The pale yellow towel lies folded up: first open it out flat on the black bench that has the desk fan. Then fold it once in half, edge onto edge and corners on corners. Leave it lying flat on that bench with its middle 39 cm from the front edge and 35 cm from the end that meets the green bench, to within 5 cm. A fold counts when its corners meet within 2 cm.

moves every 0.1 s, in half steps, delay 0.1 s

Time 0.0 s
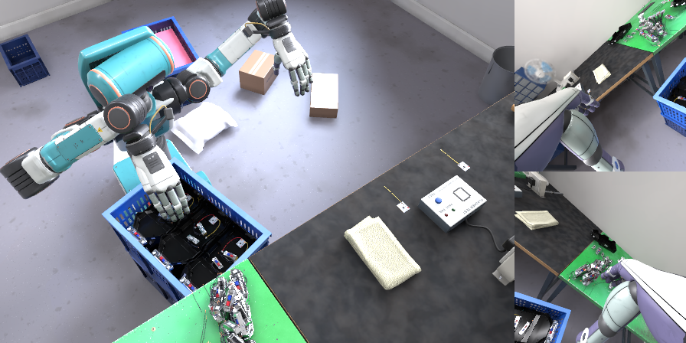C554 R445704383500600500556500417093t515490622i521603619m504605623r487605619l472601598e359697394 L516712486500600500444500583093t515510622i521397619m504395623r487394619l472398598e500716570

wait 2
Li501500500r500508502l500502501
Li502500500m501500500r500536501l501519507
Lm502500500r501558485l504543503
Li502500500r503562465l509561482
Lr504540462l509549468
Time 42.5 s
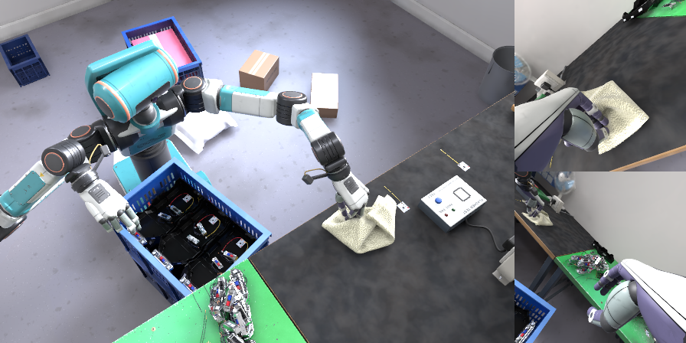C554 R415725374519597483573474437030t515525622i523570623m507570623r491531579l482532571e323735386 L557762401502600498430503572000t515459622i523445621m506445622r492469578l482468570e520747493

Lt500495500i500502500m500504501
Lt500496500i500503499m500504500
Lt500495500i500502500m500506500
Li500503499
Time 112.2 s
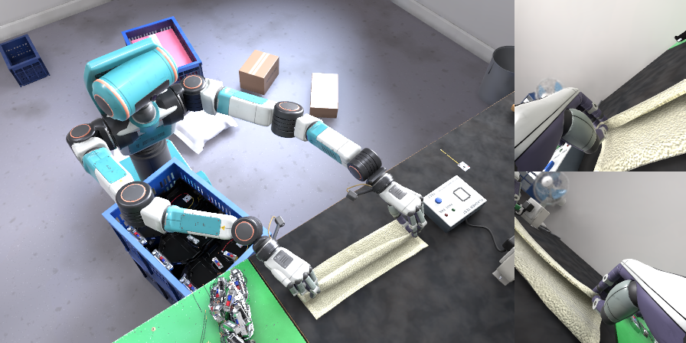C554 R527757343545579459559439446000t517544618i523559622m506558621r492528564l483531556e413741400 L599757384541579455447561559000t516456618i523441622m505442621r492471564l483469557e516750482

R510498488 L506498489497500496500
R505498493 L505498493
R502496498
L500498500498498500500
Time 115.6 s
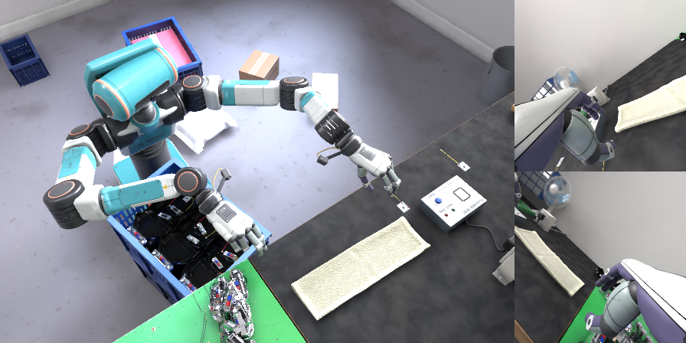C554 R486734367533590471567456440049t515516622i523579623m506580623r492531578l482532570e371717386 L575742411535590474427543553050t515485622i524420623m506420623r491469578l482467570e523744511

R452486525508500509500 L476498527507494507500
R476496513 L488500512503496506500
hold
hold
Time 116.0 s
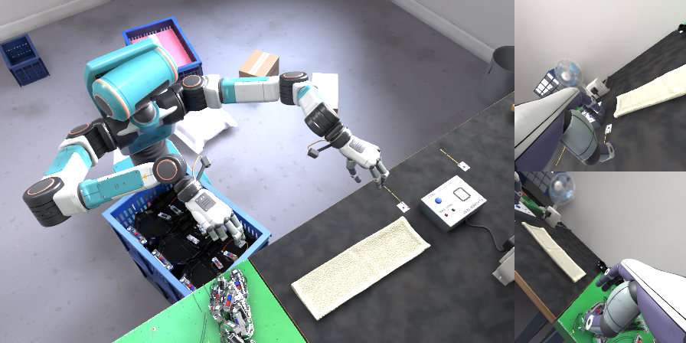C554 R477732371528593475569462438049t515516622i523579623m506580623r492531578l482532570e366716386 L571742416531593479423538552050t515485622i524420623m506420623r491469578l482467570e523743512

hold
hold
L498498500
Lt515495501i501491499m500496501r500500501
Lt541473494i502470493m500483500r499494515l499498507
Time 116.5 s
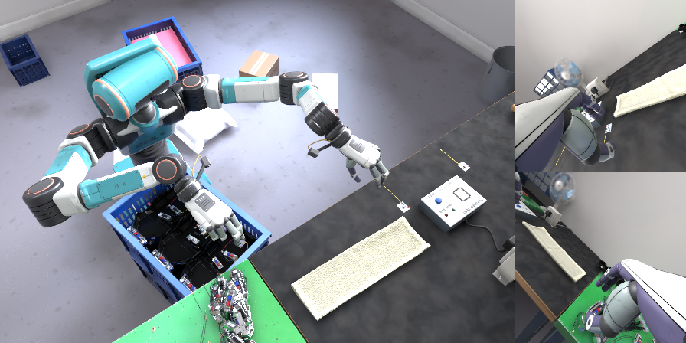C554 R477732371528593475569462438049t515516622i523579623m506580623r492531578l482532570e366716386 L571742416531593479423538552051t518484623i524418623m506419623r491469578l482467570e523743512

Lt553450479i502454481m499451491r493454539l493482525
Lt538433462i502452473m498446483r492415531l482443529
Lt502432455i501469477m498456480r492405503l479422508
Lt485454468r498434483l485435491
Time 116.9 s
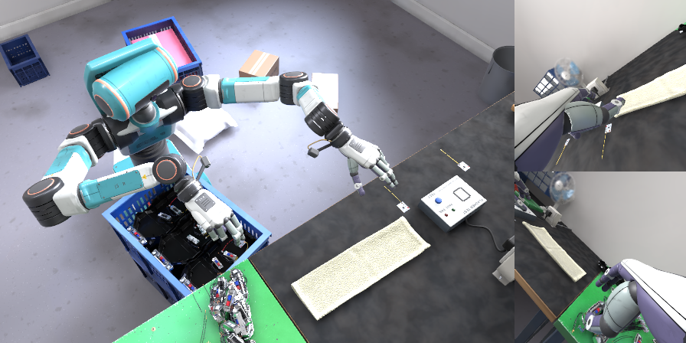C554 R477732371528593475569462438049t515516622i523579623m506580623r492531578l482532570e366716386 L571742416531593479423538552038t574418588i526365599m505364610r483393616l465419602e523743512

Lt488481486i500495494m500490491r500471483l492463481
Lt491495499i500497497m500492492r500491492l500488491
R496498501 L500504498t496498500m500494493r499493492l500494493
R476496502500502500500 L492524481500496500500t496499501
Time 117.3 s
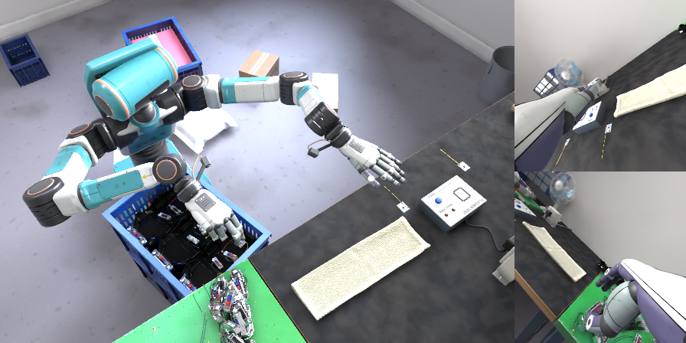C554 R477732371528593475569462438049t515516622i523579623m506580623r492531578l482532570e366716386 L571742416531593479423538552026t558397575i527360593m504352599r483363597l460382584e523743512

R454494504 L487546462500492500500t498499500r500496495l500498497
R438492503500504502500 L480564445500490498500
R428490505500504502500e437494501 L479574439500490498500
R422490508500504502500 L476580437500490500500t501500500
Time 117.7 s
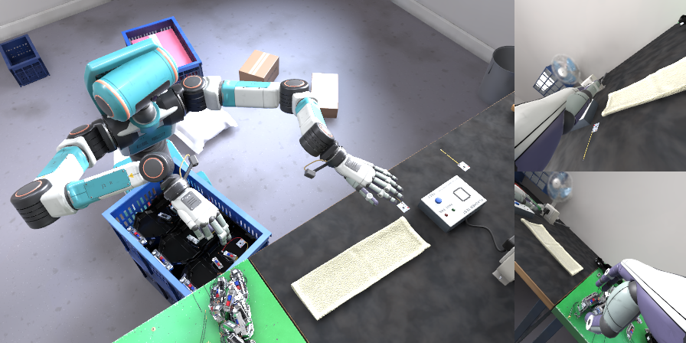C554 R464731371527593474568463436049t515516622i523579623m506580623r492531578l482532570e355715385 L567756404533593481420538546026t556396575i527360592m504351597r483359592l460380581e523748503

R420488508502504502500 L475576440500488498500e490522443
R424492508502504502500 L480574447500490498500t499500500
R422494506500504502500 L489564459500492500500t497499500
R415494503500504502500 L496550478
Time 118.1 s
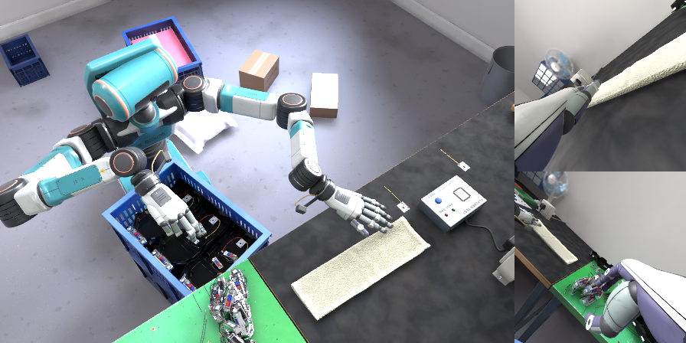C554 R446730373526593474565463434049t515516622i523579623m506580623r492531578l482532570e339717387 L563773393534593484417538540026t556397575i527360592m504351597r483359592l460380581e520754492

R411496502503504504500e424512516 L501538492t496498500
R417498503503504504500 L504528499t501500500
R430498505 L510522500
R452500505500502502500e466528502 L520514498500504500500
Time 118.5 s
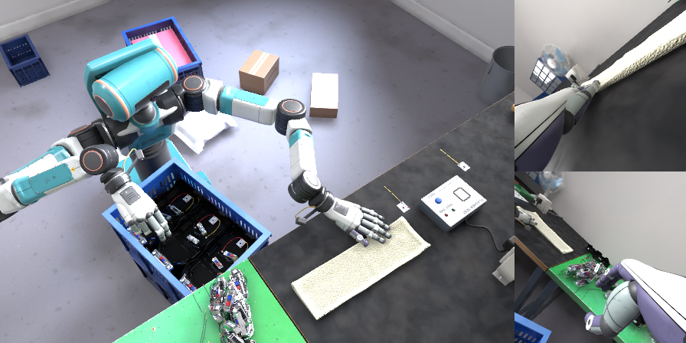C554 R428729374524594474564465432049t515516622i523579623m506580623r492531578l482532570e324721390 L564779392535592484417539540026t555396574i527359591m505349595r483358591l460380581e519757492

R471500499 L528510487500506500500t502501500i500501501m499501502r500501502
R481502497 L534510484500506502500
R480500500502502500500 L532506484503508504500t501501501i500501501m499502503r499501502
R480498500 L534506486503508504500t501501501i500502502r499502503
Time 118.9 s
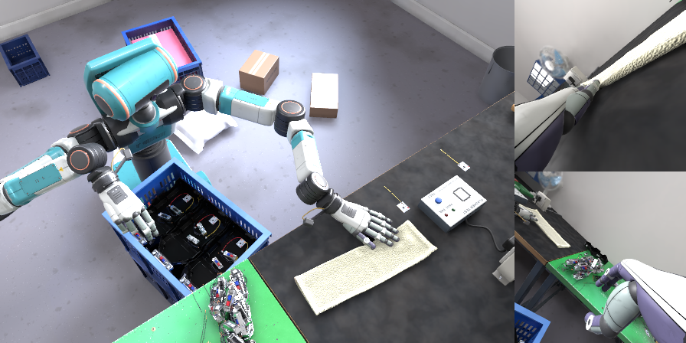C554 R423729374523594475564466431049t515516622i523579623m506580623r492531578l482532570e320725390 L570779388535592481419540544027t555396574i527359591m505349595r483358591l460380581e519757490

R482498499 L536508487503506504500
R484498501 L537508489503506504500m499503503
R484500501 L537508491503506504500i500502502r499501501
R484500503 L537508493503506504500m499503503
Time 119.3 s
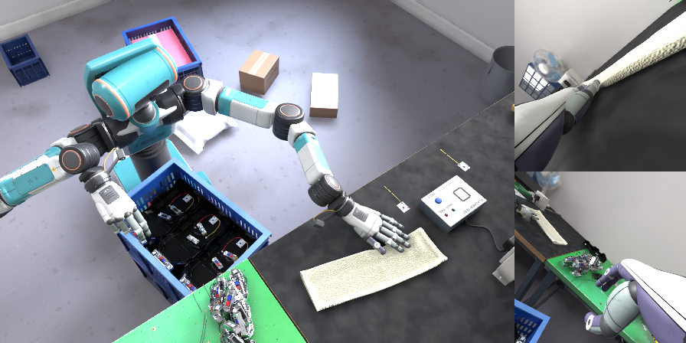C554 R418729374523594475563466431049t515516622i523579623m506580623r492531578l482532570e316726392 L577779385534592479422540548026t555396574i527360591m504350596r482358592l460380581e517756485

R484500503500502500500 L539508493503506504500t501501501
R486498501 L537508493503506504500i500502502m499502504
R490498500 L536508495503508504500t501501502r500502502
R494500501 L537508501503508504500i501502503
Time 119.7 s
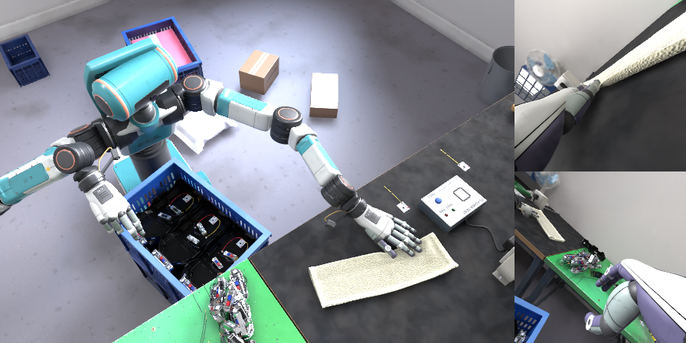C554 R415729374523594475563465430049t515516622i523579623m506580623r492531578l482532570e314727393 L585779383533591477425540553026t556396574i527360592m504350597r482358592l460380581e515756481

L540508507503508504500r500502502
L541508511503508506500t501501501i500502503
R502498500 L539508513503506506500t500501501
L539510511503506504500i499501502
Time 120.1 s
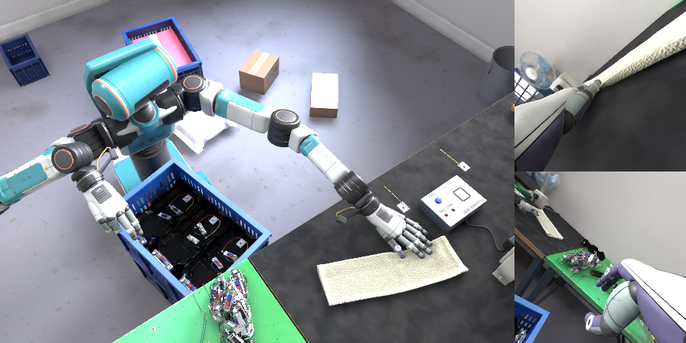C554 R414729375523594474562465430049t515516622i523579623m506580623r492531578l482532570e313728393 L592779384531592475429540558027t557397575i528360593m505350597r483359593l460380581e513754476

R502500500 L536510510503506504500t499500501
R502500500 L527508513503504504500t499500501i498501502m498502502r499501501
L512506512m498502502e467474455
L506490511t498500500m498502501
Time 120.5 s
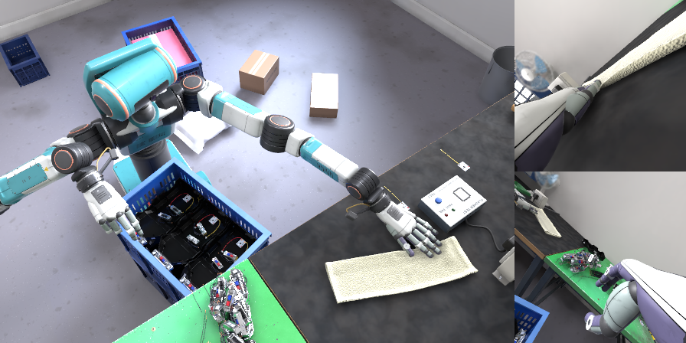C554 R415729374523594475563466430049t515516622i523579623m506580623r492531578l482532570e313728393 L598779385531592474432540561027t557397575i528360593m505350597r483359593l460380581e506749466

L498472509i498501501
R498498502 L497464507t499500500m499501500r499500500e508484511
L494464503500500502500t501500499i500499499m501499499r500499499e508488513
L496480503
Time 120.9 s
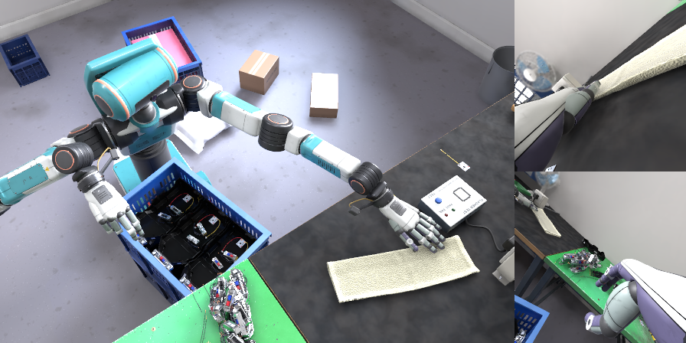C554 R415729374523594475563466430049t515516622i523579623m506580623r492531578l482532570e313728393 L598773386529592475431538561025t555397575i526361594m503352598r482359593l460380581e507746467

R500500500
L500498502m500499499
Li501500499
hold
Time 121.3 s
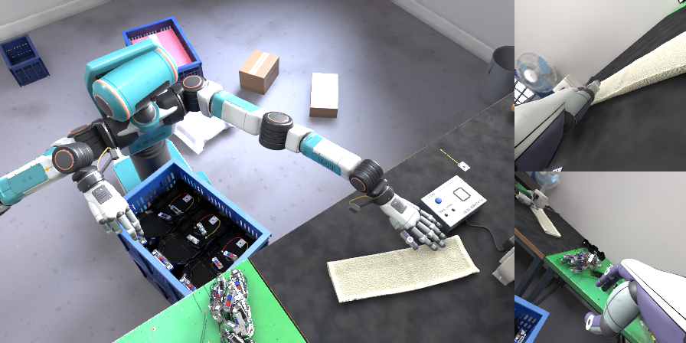C554 R415729374523594475563466430049t515516622i523579623m506580623r492531578l482532570e313728393 L598772386529592475431538561026t556397574i527360593m504350597r482359593l460380581e507745467

hold
hold
hold
L500500502
hold
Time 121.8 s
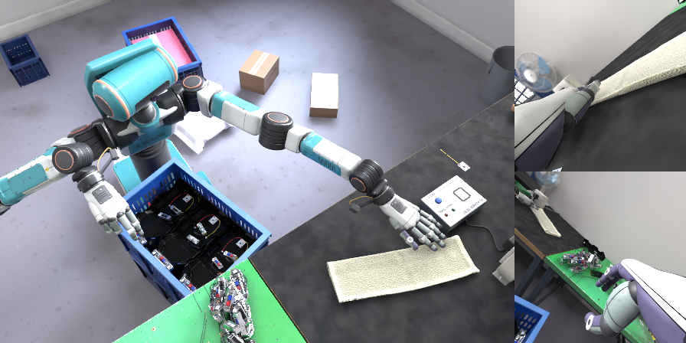C554 R415729374523594475563466430049t515516622i523579623m506580623r492531578l482532570e313728393 L598772386529592475431538561027t556397574i527360592m504350597r482359593l460380581e507745467

hold
hold
L498500498e492496489
Le489494486
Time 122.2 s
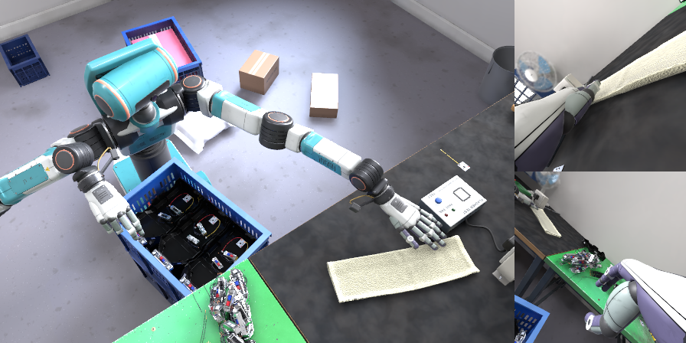C554 R415729374523594475563466430049t515516622i523579623m506580623r492531578l482532570e313728393 L598772387529592475430538561027t556397574i527360592m504350597r482359593l460380581e506745467

L498498498
hold
hold
hold
R502498502 Le508510509
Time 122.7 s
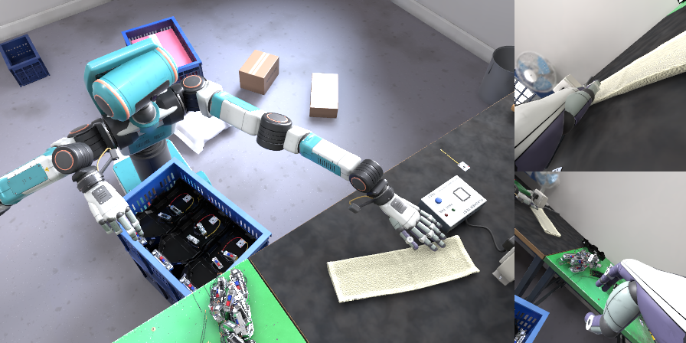C554 R415729374523594475563466430049t515516622i523579623m506580623r492531578l482532570e313728393 L598772386529592475431538561027t556397574i527360592m504350597r482359593l460380581e505744466

hold
L503498504
hold
hold
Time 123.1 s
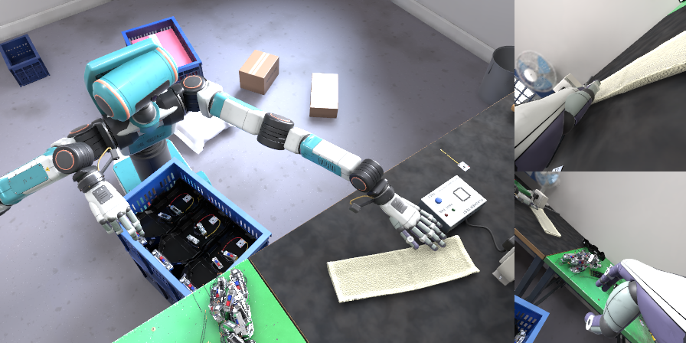C554 R415729374523594475563466430049t515516622i523579623m506580623r492531578l482532570e313727393 L598772387529592475431538561027t556397574i527360592m504350597r482359593l460380581e506745466

hold
hold
hold
L487498498500506500500e512558512
L471498499500514500500e519596525
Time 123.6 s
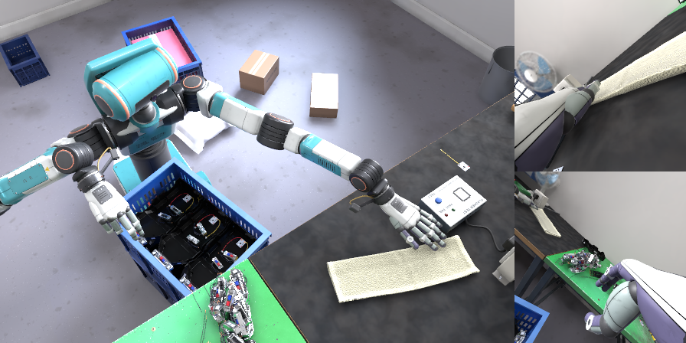C554 R415729374523594475563466430049t515516622i523579623m506580623r492531578l482532570e314728392 L596772385528593475432538563027t556397574i527360592m504350597r482359593l460380581e507747467

L468496512498516500500e521606535
L458486524498520498500
R500498502 L434496506500530500500
L419502492500536500500
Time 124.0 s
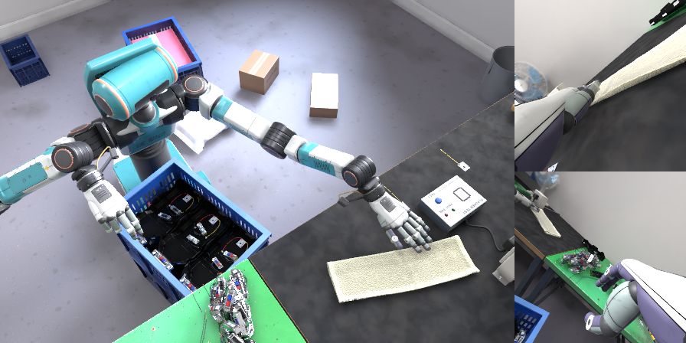C554 R415729374523594475563466430049t515516622i523579623m506580623r492531578l482532570e313728393 L585772385524592470444538574027t556397574i527360592m504350597r482359593l460380581e510767474

L420500496498538500500
R500498502 L420498496498538502500
L417500491500538502500
L417500491500538502500
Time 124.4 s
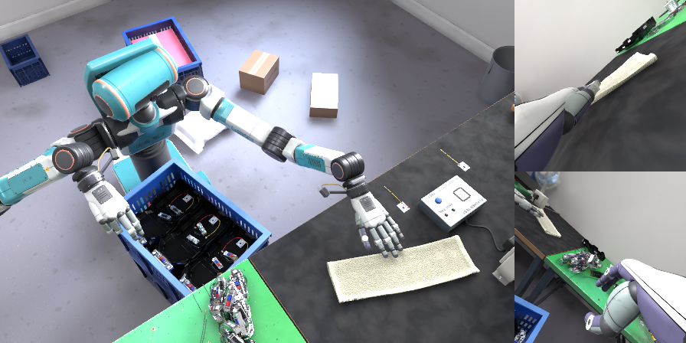C554 R415729374523594475563466430049t515516622i523579623m506580623r492531578l482532570e313728393 L567772385515592464467539586027t556397574i527360592m504350597r482359593l460380581e510777479

L419502490500536502500
L435508491500530502500
L456518494501520504500
L477526496500510502500
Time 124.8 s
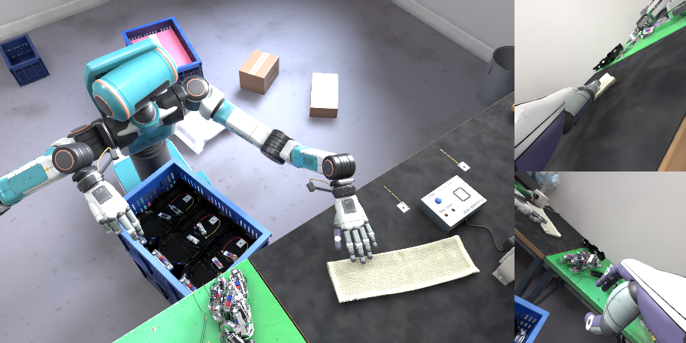C554 R415729374523594475563466430049t515516622i523579623m506580623r492531578l482532570e313728393 L554774383507592462485538591027t556397574i527360592m504350597r482359593l460380581e509782480

L491530498
L501526492500498502500
L503518483500494502500
L506510475500490500500
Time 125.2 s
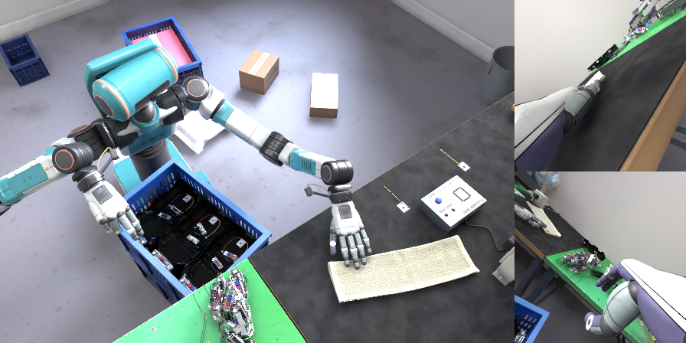C554 R415729374523594475563466430049t515516622i523579623m506580623r492531578l482532570e313728393 L553779381507592462485539591027t556397574i527359592m504349596r482358592l460380581e508784480

L509508470500488500500
L510506468502486502500m500502502r500501501
L508504466504486501500
L510506466504484501500m500502503r500501502
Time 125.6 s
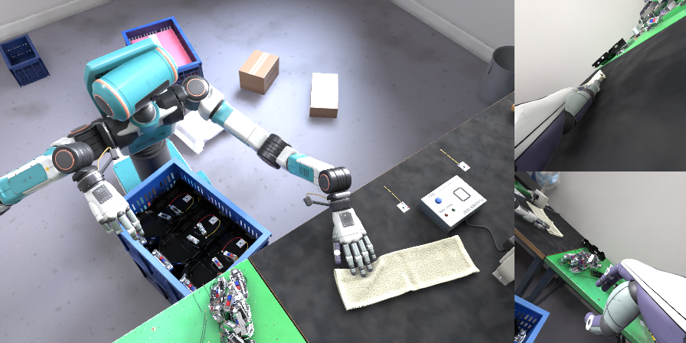C554 R415729375523594475563466430049t515516622i523579623m506580623r492531578l482532570e313728393 L555779375511592462476540589027t556397574i527359591m505350596r483358592l460380581e506782475

R500500500 L510506464502484502500i499502501m500502503
R500500500 L509506462502486502500r500502502
L507506462504486501500
L508506466504486501500m500503503
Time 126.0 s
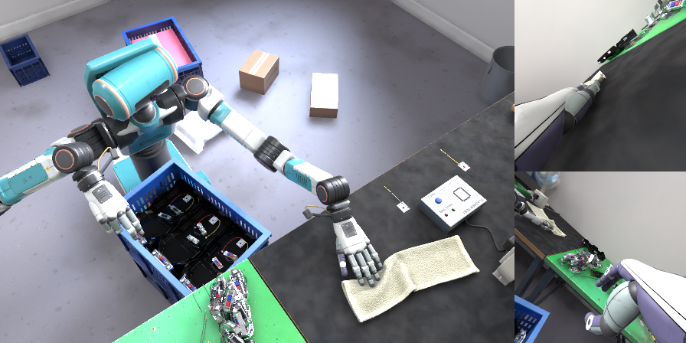C554 R415729375523594475563466430049t515516622i523579623m506580623r492531578l482532570e313728393 L557779367514592463466540585027t556397574i526360591m505349596r483358592l460380581e503777468

L510506466504486501500m500503504r499502502
R500498500 L510506466504486501500i500501502
L510506468502484502500
L512508467502484502500i500502503r500502502
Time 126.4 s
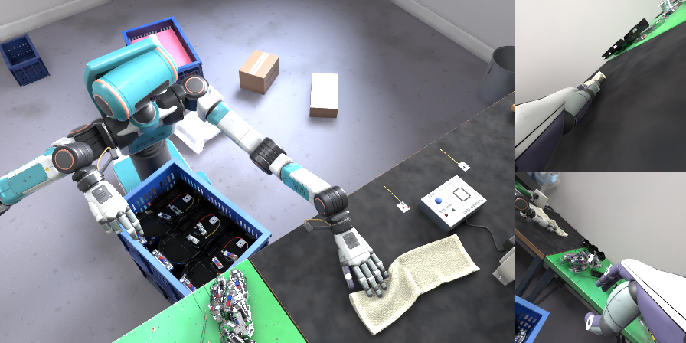C554 R415729374523594475563466430049t515516622i523579623m506580623r492531578l482532570e313728393 L559779359518592464457540581027t556397574i526360592m504350597r482359592l460380581e500771461

R502500500 L512508467504486501500m500502502
L510508468504486501500m500501501
L509508470504486501500m500501501r500501503
L502506479504490501500
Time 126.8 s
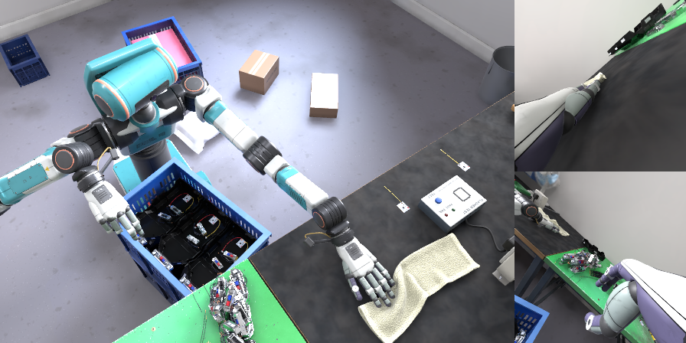C554 R415729374523594475563466430049t515516622i523579623m506580623r492531578l482532570e313728393 L562779352522592466449540576027t556397574i526360592m504350596r483359592l460380581e494757453

L499504492m500502502
L498492500504498501500i501501502m500503503
L497476505r499500500
L497466507r500499499
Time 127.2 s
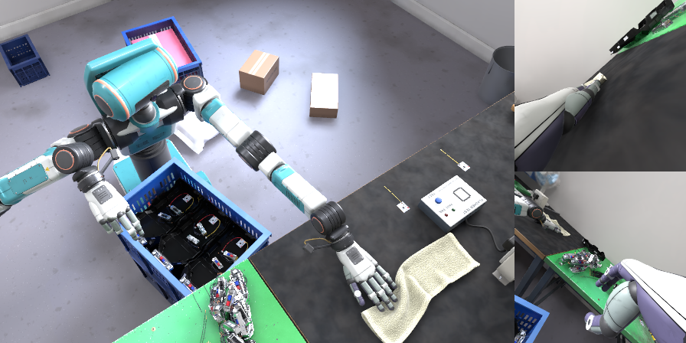C554 R415730374523594475563466430049t515516622i523579623m506580623r492531578l482532570e313728393 L562777351523592468447539575025t556397574i527361594m504352599r482360594l460380581e491749451

L499462506i500499499m500500499r500498498e496468499
L499474504i500498498m500498498r500498498e493462493
Le495480497
Li500499498
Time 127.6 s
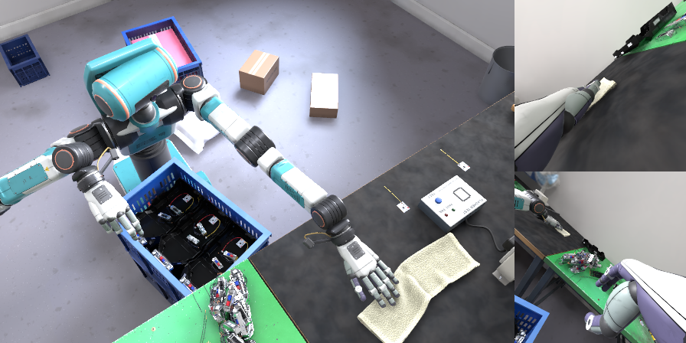C554 R415729374523594475563466430049t515516622i523579623m506580623r492531578l482532570e313728393 L562772352523592469447539576026t556397574i527360592m504351597r482358592l460380581e491744451

hold
hold
hold
hold
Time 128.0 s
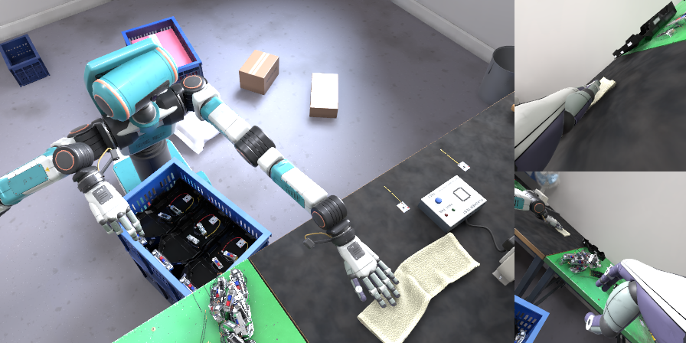C554 R415729374523594475563466430049t515516622i523579623m506580623r492531578l482532570e313728393 L561772351522592469447538576027t556397574i527359592m504350597r482357592l460380581e491744451

L500496500
L502498502
hold
R498498502
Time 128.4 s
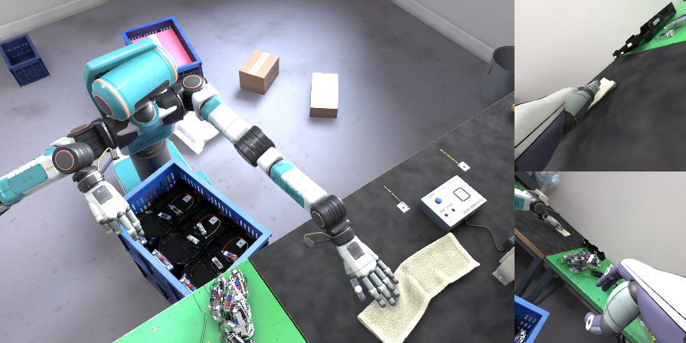C554 R415729374523594475563466430049t515516622i523579623m506580623r492531578l482532570e313727393 L562772351523592469447539576027t556397574i527359592m504350597r482357592l460380581e491744451

hold
L503500504
L509500515500498502500e521550514
R498500500 L515500526e531572525
R500500500 L520502531500498500500
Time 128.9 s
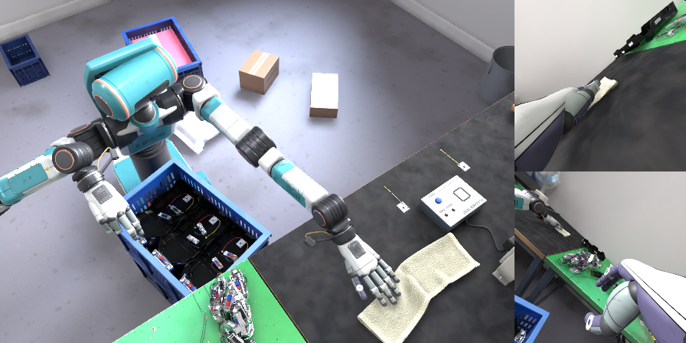C554 R415729374523594475563466430049t515516622i523579623m506580623r492531578l482532570e313728393 L563772354522593469446538575027t556397574i527359591m504350597r482357592l460380581e495753453

L526496542498496500500
L542500565498494500500
L555504579500494500500
L556500581500494500500
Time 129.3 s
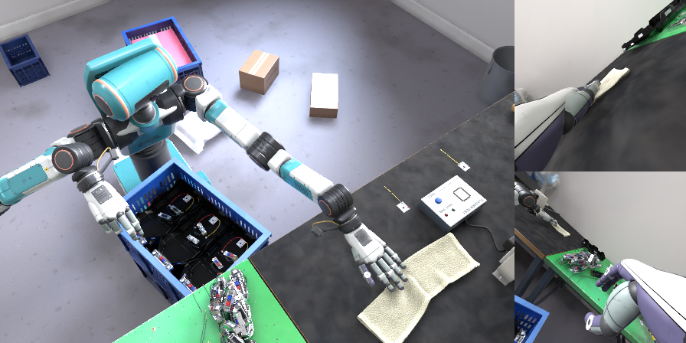C554 R415730374523594475563466430049t515516622i523579623m506580623r492531578l482532570e313728393 L571772365523592469444539573027t556397574i527359591m504350597r482357592l460380581e502764462

L550500574500494502500
L541512560500496502500
R500500500 L525518538500498500500
R500498500 L509526515
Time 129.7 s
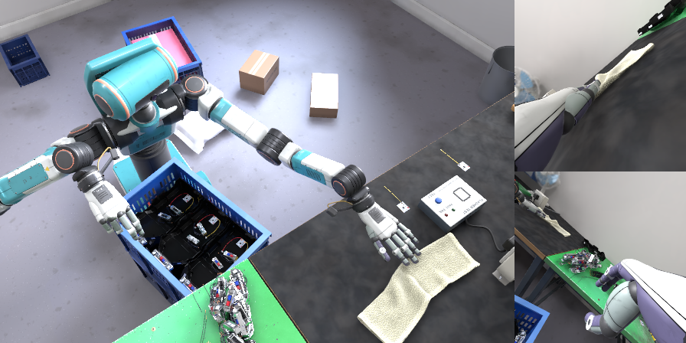C554 R415729374523594475563466430049t515516622i523579623m506580623r492531578l482532570e313728393 L582774380524592470441538571027t556397574i527359591m504350597r482357592l460380581e507769471

R498498500 L502528500
L504526497500498500500
L508518499500496500500
L514514497502494502500
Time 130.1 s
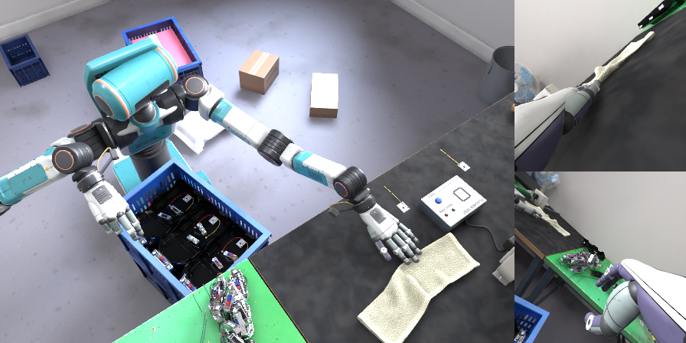C554 R415729374523594475563466430049t515516622i523579623m506580623r492531578l482532570e313728393 L583779381525592470440539570028t556397574i527358590m504350596r482357590l460380581e507771471

L517508493502494502500r501501501
L519508492502494502500i500501501r500502502
L521508492502494502500i500502502m499502503r500503503
L519506492502492502500m499503503
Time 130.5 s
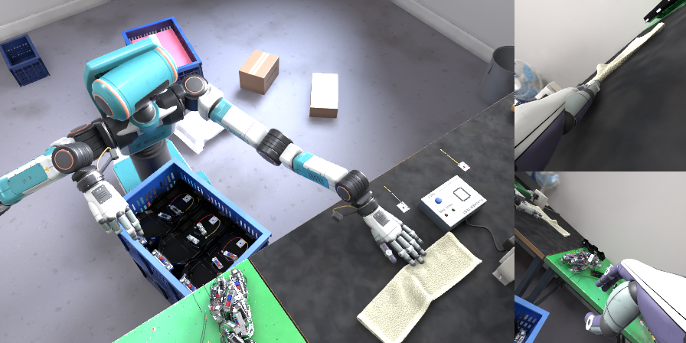C554 R415729374523594475563466430049t515516622i523579623m506580623r492531578l482532570e313728393 L587780379527592471437540567028t556397574i527358590m505349595r483357591l460380581e506765467

L519506492503492504500i499504504m499503504r499503503
L519508492503494504500r499503503
L510506498503494504500m499503504
L503502504r499503503
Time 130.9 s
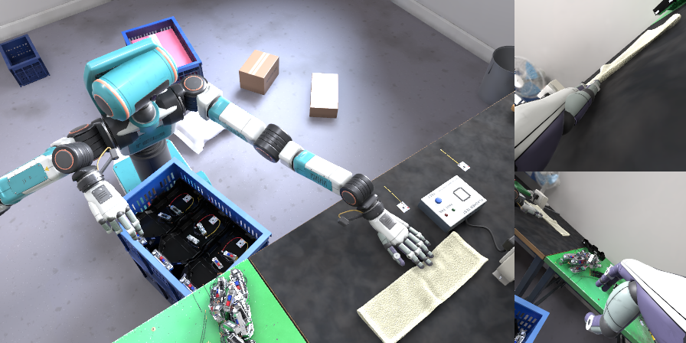C554 R415729374523594475563465430049t515516622i523579623m506580623r492531578l482532570e313728393 L591779377528592471435540564027t556397574i527360592m505350596r483359592l460380581e504753463

R502500500 L501494504i499503503r499503504
L497478507i499503504m498503503
L497468507r498502503
L499464506m499500500r499499500e496466499
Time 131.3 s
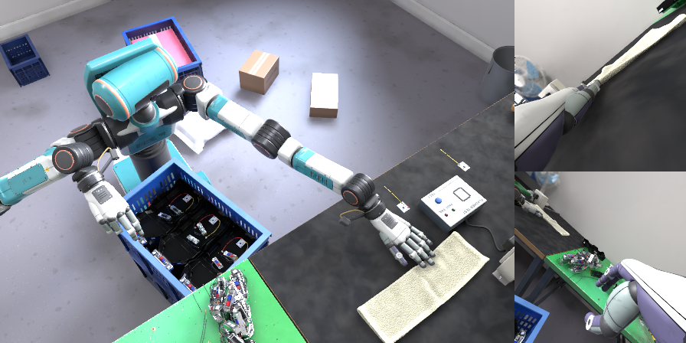C554 R415729374523594475563466430049t515516622i523579623m506580623r492531578l482532570e313728393 L591776377527592473433538564024t556397574i526363595m504352599r483361596l460380581e503749463

L499472504i501498498m501498498r500497497e493462497
Li501497497m501498497
L498498500i501497497
R502500500 Lr500499498
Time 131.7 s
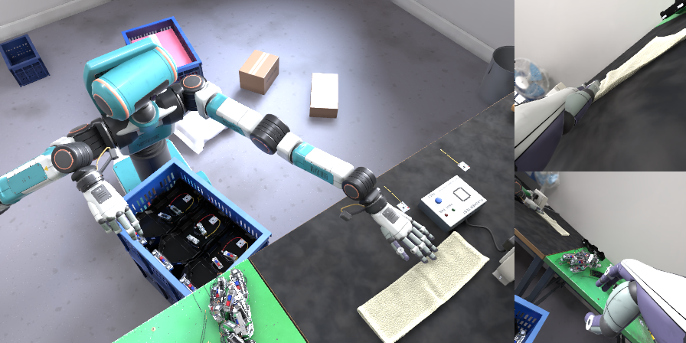C554 R414729374523594475562466430049t515516622i523579623m506580623r492531578l482532570e313728393 L590772378527592473433538564026t556397574i527361593m504351598r482359593l460380581e502744462

Lr500499498
R500498502
hold
L486500490500504500500e507548505
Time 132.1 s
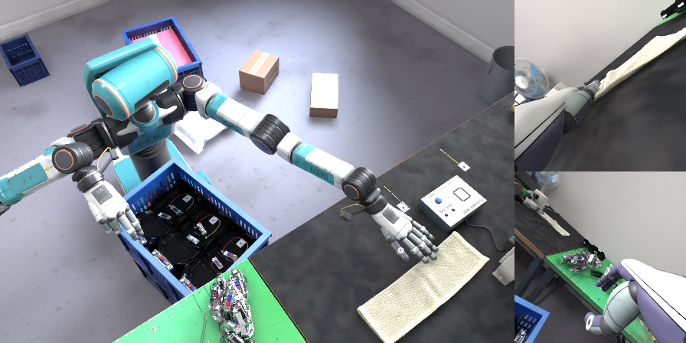C554 R415729374523594475563466430049t515516622i523579623m506580623r492531578l482532570e313727393 L591772378527592473433538564026t556397574i527360592m504351597r482358592l460380581e502744462

L468498481500508500500e509578506
L459502477500510500500e502566502
R498498500 L444496470500514500500e493550497
L425498457500520500500
